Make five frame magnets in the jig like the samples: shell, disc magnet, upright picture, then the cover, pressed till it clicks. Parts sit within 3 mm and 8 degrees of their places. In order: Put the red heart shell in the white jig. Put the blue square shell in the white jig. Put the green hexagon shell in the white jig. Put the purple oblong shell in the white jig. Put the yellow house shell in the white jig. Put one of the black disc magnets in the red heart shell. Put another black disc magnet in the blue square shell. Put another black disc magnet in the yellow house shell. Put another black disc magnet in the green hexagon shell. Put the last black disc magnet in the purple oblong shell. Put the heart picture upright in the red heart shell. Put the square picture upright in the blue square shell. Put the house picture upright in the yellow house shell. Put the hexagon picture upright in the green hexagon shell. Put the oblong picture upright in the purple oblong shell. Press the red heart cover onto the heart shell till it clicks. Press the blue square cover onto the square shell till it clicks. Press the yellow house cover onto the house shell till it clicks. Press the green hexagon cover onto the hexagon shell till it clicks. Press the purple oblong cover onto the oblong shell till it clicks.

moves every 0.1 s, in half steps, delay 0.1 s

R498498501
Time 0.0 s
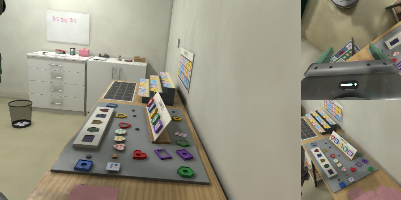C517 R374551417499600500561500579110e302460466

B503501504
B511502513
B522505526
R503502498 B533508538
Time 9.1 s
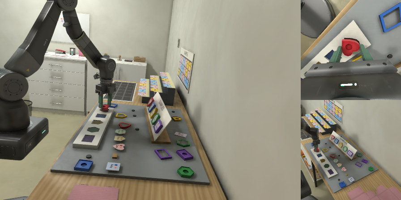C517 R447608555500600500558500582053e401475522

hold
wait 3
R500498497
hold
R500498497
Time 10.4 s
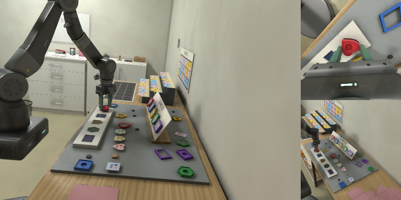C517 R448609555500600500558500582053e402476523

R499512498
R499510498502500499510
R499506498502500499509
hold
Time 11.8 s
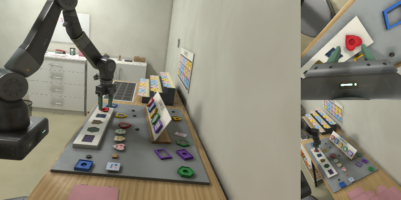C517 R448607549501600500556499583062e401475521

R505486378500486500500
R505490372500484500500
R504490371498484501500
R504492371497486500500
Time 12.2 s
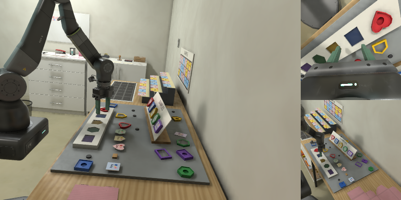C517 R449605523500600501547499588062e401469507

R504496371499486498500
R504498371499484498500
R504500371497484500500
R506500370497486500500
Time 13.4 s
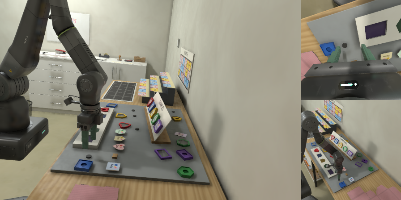C517 R453607442500600501515499599062e411469468

R504514404497490500500
R503514432497492500500
R501512462
R501506484
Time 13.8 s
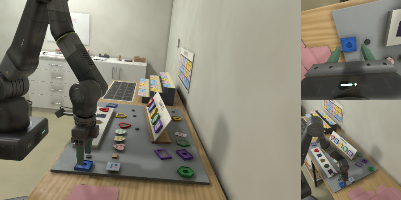C517 R453610424500600501508499600062e415473456

R499502496500500500500
hold
hold
R500498503
hold
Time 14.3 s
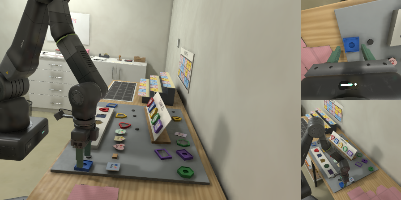C517 R454611422500600501507499600062e416474454

R500498503
R499498506
hold
hold
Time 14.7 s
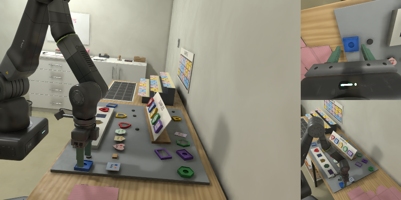C517 R454611423500600501507499600062e416474455

hold
R496512501
R497526502
R497526502
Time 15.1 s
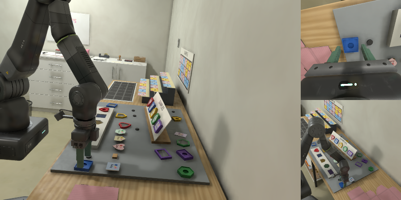C517 R453613423500600501507499600062e417474454

R498516501
hold
R498500501
R498500501500500500483
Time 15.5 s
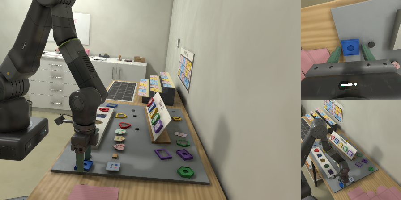C517 R453616423500600501507499600062e420476453

hold
hold
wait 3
R498498501499500498495
R498496501
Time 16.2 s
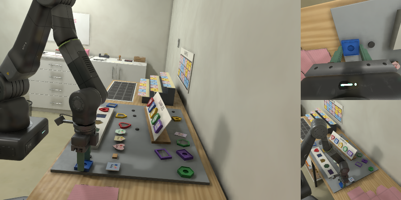C517 R453616423500600501507499600049e420477453

R498484504
R498474514
R495470546
R492474584501498502500
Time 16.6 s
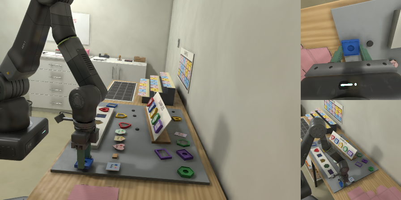C517 R453613424501600500507500600049e418475455

R491474613
R490476626500496500500
R490480631
R489482634
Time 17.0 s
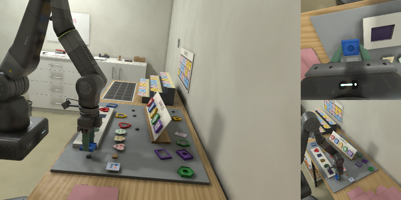C517 R452608446500600500506500600049e412469468

R489486634503498500500
R489488634503496500500
R491492633
R489494634503498500500
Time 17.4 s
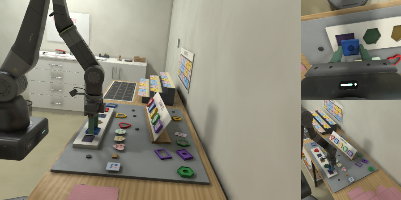C517 R450605474500600499504501600049e405466483

R489498634503498500500
R491502633501496502500
R491506633
R493506632502498499500
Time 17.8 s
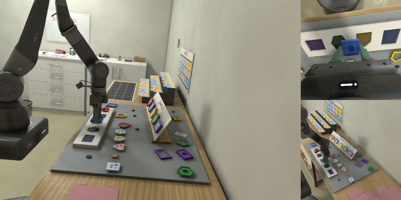C517 R448605502500600499502501600049e401466496

R491508620502498499500
R491510600503498500500
R495512569
R498510540
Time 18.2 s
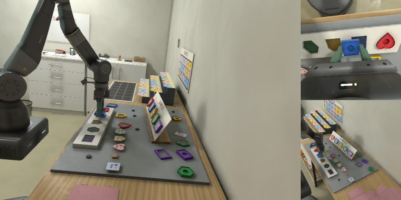C517 R446607527500600499500501600049e400470509

R499506516
hold
hold
R499500498
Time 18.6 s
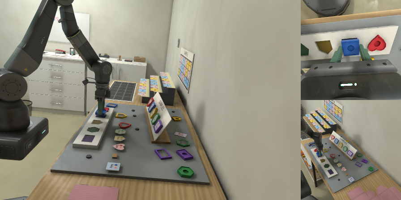C517 R446608533500600500500500600049e401471512

hold
hold
R499498496
R498500494
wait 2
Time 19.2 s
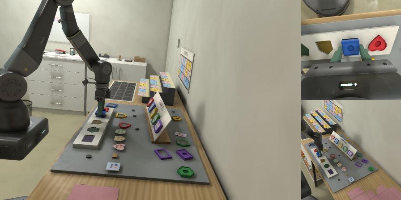C517 R446608532500600500500500600049e401471512

hold
R500508497
R502518496
R500520497
R500514500500500500510
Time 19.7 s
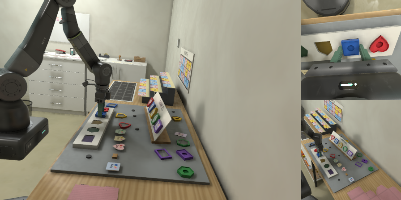C517 R446611532500600500500500600049e403472513

R500506500500500500509
hold
hold
hold
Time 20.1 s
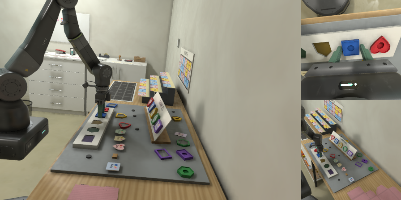C517 R447612532500600500500500600059e404473515

hold
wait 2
R498484497
R502472493500500500508
R524470469
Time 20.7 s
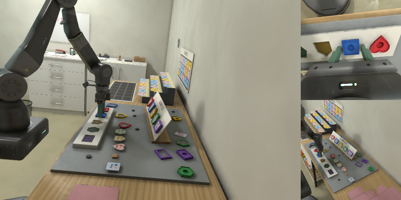C517 R447611532500600500500500600058e403473514

R549474442
R569480422500502500500
R580486411500504500500
R584490406
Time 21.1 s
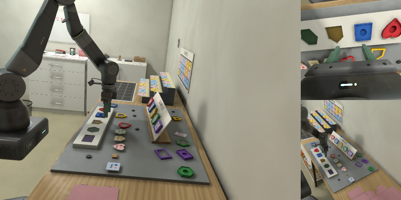C517 R458606520500600500501500600066e406471506

R584490406499502498500
R583492404499504498500
R583494404
R584496406499502498500
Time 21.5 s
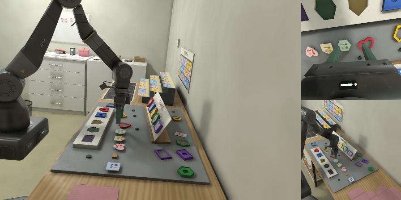C517 R476604499500600501504500600066e416473496

R584496406499504498500
R584498406
R581500405
R582502407499502498500
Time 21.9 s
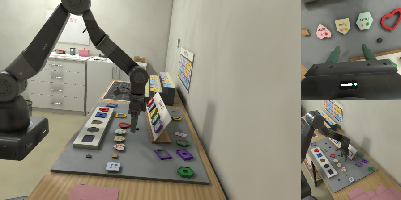C517 R494604479500600500506500600066e427479487

R582504407499504498500
R582506407499504498500
R582506407500504500500
R582508407
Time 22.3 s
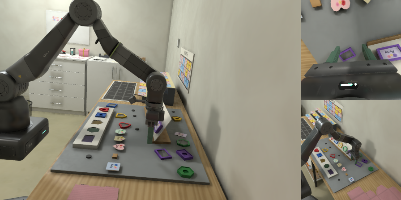C517 R512605459500600500508500600066e439489477

R582510407499502498500
R582512407499504498500
R580512411
R574512418499502498500
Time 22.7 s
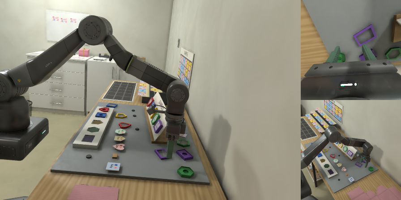C517 R530607439499600500511500599066e451504466

R560512431499502498500
R542512453
R523510475
R508504491
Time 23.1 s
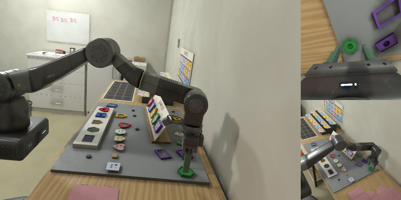C517 R542610426499600500512500599066e459521458

hold
R498498501
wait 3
R498496504
hold
hold
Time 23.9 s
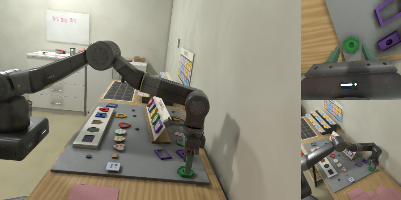C517 R543611425500600500512500599066e460524457

hold
R500512503500502500500
R498526504
R497526502500502500500
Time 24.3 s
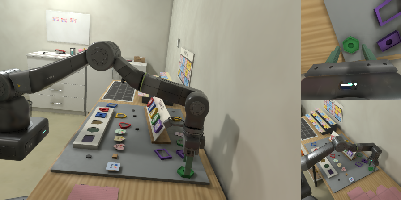C517 R543613426500600500513500599066e461524457

R498516501
R498506501
hold
hold
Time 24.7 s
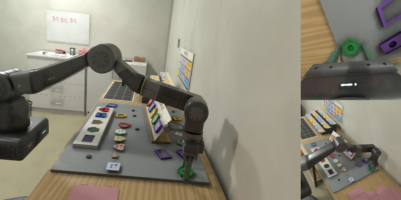C517 R543616426499600500513500599066e461526457

R498498501499500498481
hold
hold
R497498500
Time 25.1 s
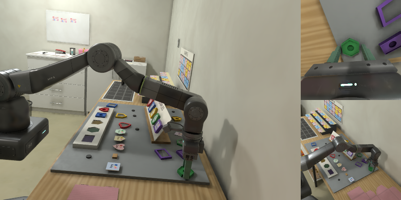C517 R543616426500600500513500599053e461526457

hold
hold
R498498501500500500495
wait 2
R495486504
R488474507
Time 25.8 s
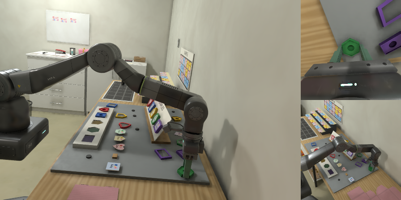C517 R543616426500600500513500599051e461526457

R463468524500504500500
R434472543500508500500
R413474557500510500500
R400478564501512502500
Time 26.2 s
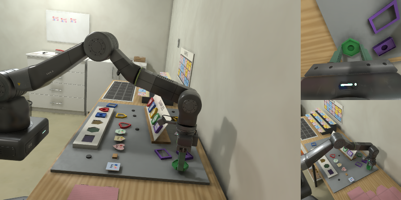C517 R536611430500600500516500599051e456513460

R397480569501512502500
R395482567500512500500
R395484567500512500500
R395488567501512502500
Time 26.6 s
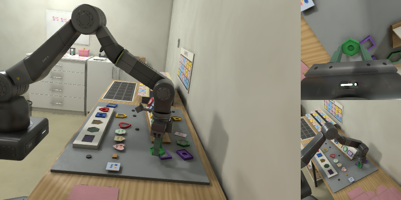C517 R514607444501600500524500597051e443493468

R395490567501512502500
R395492567501512502500
R395494567501512502500
R395496567501512502500
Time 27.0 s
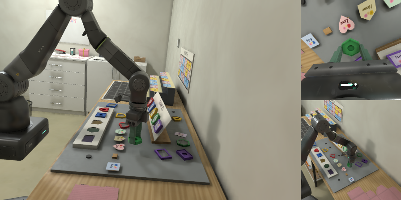C517 R492605459501600500533500594051e429480475

R395500567500512500500
R395502567500512500500
R395504567501512502500
R399506565501512502500
